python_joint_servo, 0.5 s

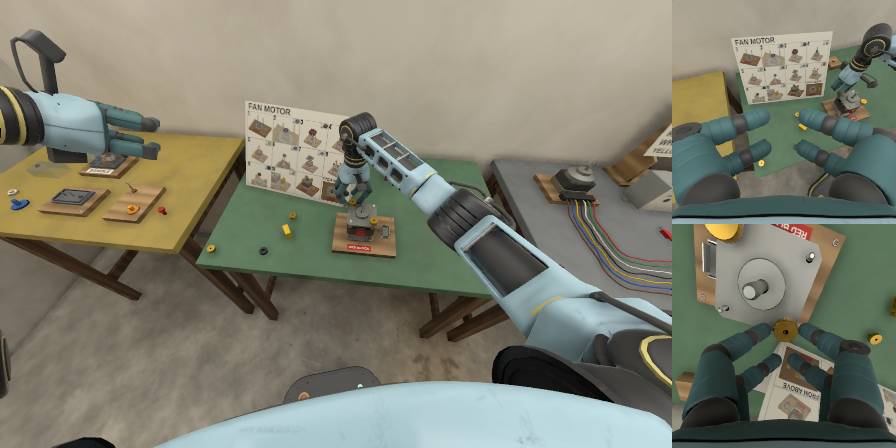R joints 64 12 -50 53 -130 98 117, 604 -145 939, 0 1 -100, -4 100 1, 27, tips 19 -21 130, 19 23 131, -19 11 127, -19 -10 127. L joints 43 48 -5 120 -107 88 -85, 524 225 1237, 67 -47 -57, -58 -82 0, 24, tips 19 20 109, 19 -20 109, -19 -20 109, -19 20 109. Torso joints 751. Base. Camera 128 -12 1443, 60 -11 -79, -17 -99 0
right.servo_j([1.118, 0.218, -0.881, 0.929, -2.271, 1.705, 2.035])
right.gripper.move(0.027)
right.move_thumb(0.019, -0.021, 0.130)
right.move_index(0.019, 0.023, 0.131)
right.move_middle(-0.019, 0.011, 0.127)
right.move_ring(-0.019, -0.010, 0.127)
left.servo_j([0.758, 0.845, -0.083, 2.094, -1.859, 1.530, -1.478])
left.gripper.move(0.024)
left.move_thumb(0.019, 0.020, 0.109)
left.move_index(0.019, -0.020, 0.109)
left.move_middle(-0.019, -0.020, 0.109)
left.move_ring(-0.019, 0.020, 0.109)
torso.move(0.751)
base.move(0.000, 0.000, 0.000)

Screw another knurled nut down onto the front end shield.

right.servo_j([1.143, 0.227, -0.959, 0.945, -2.204, 1.685, 1.492])
right.move_thumb(0.019, -0.021, 0.131)
right.move_index(0.019, 0.022, 0.131)
right.move_middle(-0.019, 0.021, 0.131)
right.move_ring(-0.019, -0.020, 0.130)
left.move_ring(-0.019, 0.021, 0.109)
